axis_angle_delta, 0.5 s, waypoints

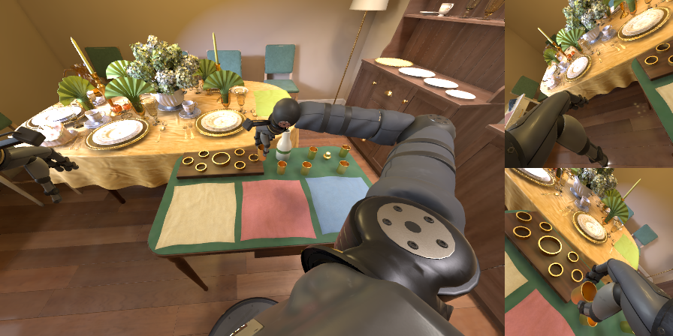R 489 -392 953, 0 1 -100, 95 -32 0, 31, tips 16 22 124, 24 68 126, 6 68 125, -10 42 56, -22 41 51. L 641 160 1023, 0 0 -100, -97 26 0, 96, tips 15 12 123, 21 -106 124, 4 -106 125, -13 -107 122, -28 -104 102. Base. Head -38 45. Camera 115 -50 1357, 56 -43 -71, -61 -79 0

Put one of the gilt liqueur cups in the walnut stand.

right position: 14.1 12.4 0.0; rotation: -0.03 -0.01 1.00 11.8; gripper: 1.6; thumb: 0.1 1.7 -0.4; index: -0.1 -0.9 -0.2; middle: 0.0 -0.8 -0.3; ring: 0.0 0.0 0.0; little: 0.0 0.0 0.0
left position: 0.0 0.0 0.0
base: 0.0 0.0 0.0
